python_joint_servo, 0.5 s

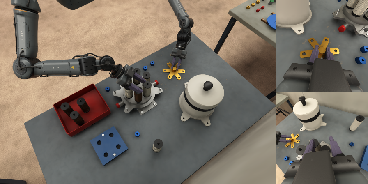R joints 35 40 -52 111 -30 -40 67, 563 -61 216, 67 47 -58, 57 -82 0, 50. L joints 16 48 -37 77 -39 14 26, 515 267 30, 44 -69 -57, -84 -54 0, 25. Torso joints 484. Base. Camera 913 -360 994, -38 30 -88, 63 78 -1
right.servo_j([0.602, 0.691, -0.909, 1.929, -0.516, -0.693, 1.162])
right.gripper.move(0.050)
left.servo_j([0.281, 0.844, -0.644, 1.346, -0.679, 0.245, 0.453])
left.gripper.move(0.025)
torso.move(0.484)
base.move(0.000, 0.000, 0.000)

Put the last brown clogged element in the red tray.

right.servo_j([0.663, 0.680, -0.912, 1.826, -0.782, -0.584, 1.210])
left.servo_j([0.282, 0.842, -0.645, 1.345, -0.680, 0.242, 0.453])
left.gripper.move(0.000)
